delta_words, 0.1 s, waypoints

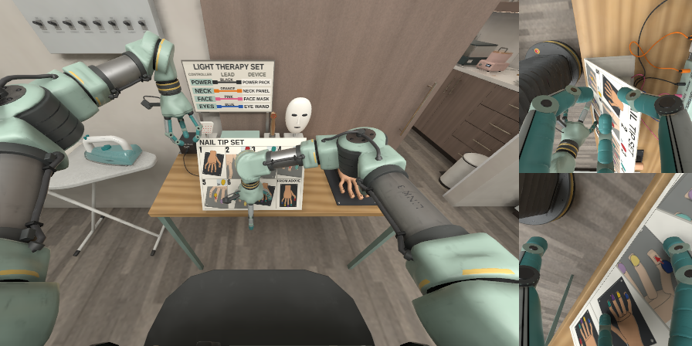R -30 575 385, 0 100 7, -1 -7 100, 142, tips 0 -83 147, 71 41 147, -71 40 147. L -246 336 500, 3 100 -5, -45 5 89, 35, tips 0 26 147, 22 -13 147, -22 -13 147. Base. Head 0 45. Camera 1487, 0 71 70, 100 0 0

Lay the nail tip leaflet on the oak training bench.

R down 3 away 33 tipaway 3t500500500i500501500m501500500 L left 68 down 31 away 9 tipaway 1 ccw 11 tipleft 1 close 1t500500500i500500500m500500500 B499500499 E496501
